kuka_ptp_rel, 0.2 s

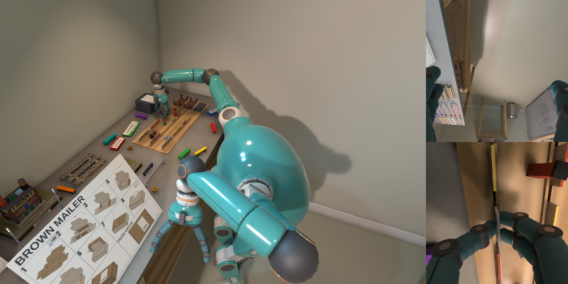R joints 91 105 -73 82 -73 88 25, 446 -562 38, -8 3 -100, -90 43 8, 0, tips 0 -6 145, 12 7 146, -12 7 146. L joints 57 129 3 138 -64 104 -145, 299 381 207, 12 47 -88, -96 27 1, 126, tips 0 75 145, 12 -74 147, -12 -74 147. Torso joints 388. Base. Camera 273 717 866, -9 -77 -63, -100 6 6

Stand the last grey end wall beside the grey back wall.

R: PTP_REL {A1 2.22, A2 -0.38, A3 2.19, A4 0.25, A5 -0.59, A6 3.97, A7 2.15}
R: GRIP(0.5)
L: PTP_REL {A1 -0.17, A2 0.04, A3 0.10, A4 -0.05, A5 -0.02, A6 -0.06, A7 -0.02}
